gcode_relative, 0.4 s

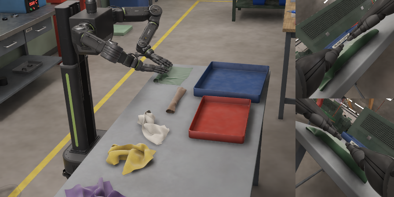R 443 -51 822, 29 22 -93, 90 26 34, 25, tips 47 87 63, 22 120 81, 4 129 86, -15 122 82, -34 104 70. L 443 57 821, 29 -22 -93, -90 27 -35, 23, tips 46 -87 62, 22 -118 85, 4 -129 86, -15 -122 81, -33 -103 72. Base. Camera 1132 -2222 1757, -29 86 -43, 95 30 -5

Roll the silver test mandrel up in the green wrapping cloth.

T1 G91 G1 X-2.6 Y0.4 Z-14.6 A0.2 B-0.2 C0.0 S24.5
T2 G91 G1 X-2.6 Y0.1 Z-15.4 A0.0 B0.0 C0.0 S23.0
